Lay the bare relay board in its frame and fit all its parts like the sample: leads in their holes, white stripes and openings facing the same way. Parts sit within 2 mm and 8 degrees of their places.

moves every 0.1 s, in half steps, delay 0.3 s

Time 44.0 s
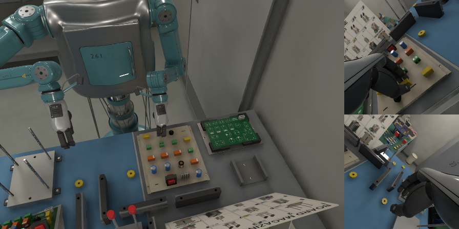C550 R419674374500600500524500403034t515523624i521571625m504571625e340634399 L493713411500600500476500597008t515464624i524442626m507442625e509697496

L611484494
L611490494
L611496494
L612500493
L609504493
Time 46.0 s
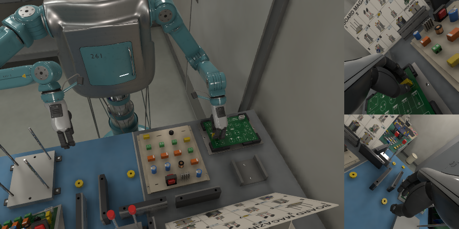C550 R419674374500600500524500403034t515523624i521571625m504571625e340634399 L548715408500600500471500596007t515464624i524443626m507442625e532688500

hold
Lt501494499i499503499m500503499
Lt501500500i500501500m500501500
Lt500501500i500499500m500499500
Lt500501500i500498500m500498500
Lt500501500i500497500m500497500
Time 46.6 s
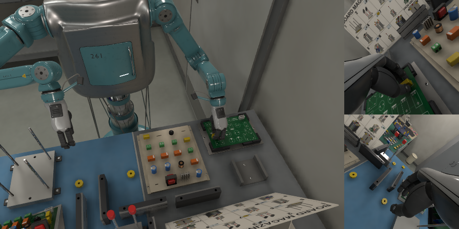C550 R419674374500600500524500403034t515523624i521571625m504571625e340634399 L548716408500600500471500596009t515466625i524442626m507441626e532688500

Lt500502500i500497500m500497500
L500496500t500508500i500492500m500492500
L500492500t500509499i500491499m500492499
L497480500m500494500
L489470502t500503500i500497500
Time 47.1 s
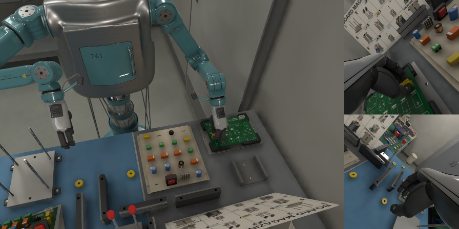C550 R419674374500600500524500403034t515523624i521571625m504571625e340634399 L548716408500600500471500596018t515469625i524437626m507436626e532688500

L461468506500502500500t500501500
L433474510
L408484514500504500500
L394492516502504501500
L389498516502504501500
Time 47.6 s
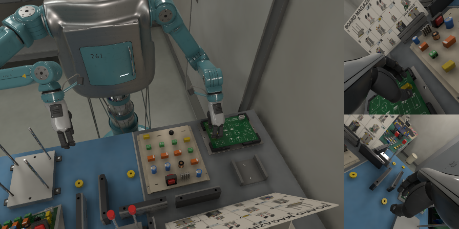C550 R419674374500600500524500403034t515523624i521571625m504571625e340634399 L543710409500600499472501596030t515476624i524431625m507431626e532687499

L388504514
L389514516500504500500
L399524515
L433538510
L465548504
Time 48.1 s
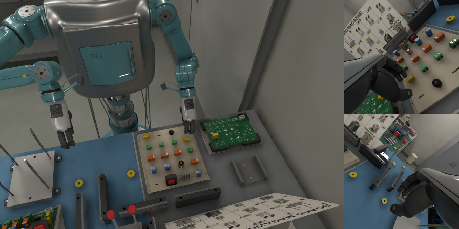C550 R419674374500600500524500403034t515523624i521571625m504571625e340634399 L512709413500600500475500597030t515476624i524431626m507431626e519694500

L489544502
L497528500
L500512500
L500504500
hold
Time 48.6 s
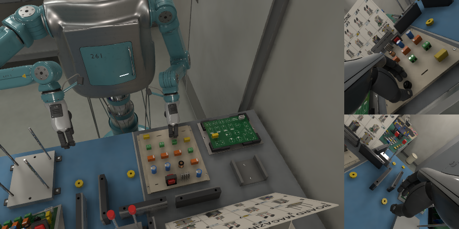C550 R419674374500600500524500403034t515523624i521571625m504571625e340634399 L502719414500600500476500597030t515476624i524431626m507431626e513695505

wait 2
Lt500497500i500503500m500504500
Lt500495500i500506500m500506500
Lt500495500m500506500
Lt500496500i500506500m500506500
Lt500496500i500506500m500506500
